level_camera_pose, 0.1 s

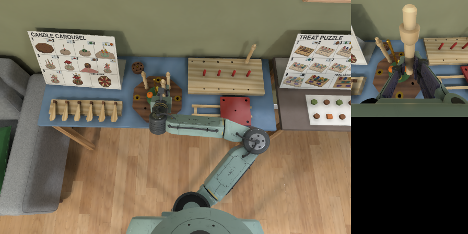R -54 1025 491, 5 57 82, 100 0 -6, 17. Base. Camera 1236, 0 94 33, 100 0 0
R486756373505557582600500494017 B500500500

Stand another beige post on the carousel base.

R472764368503557582600500497010
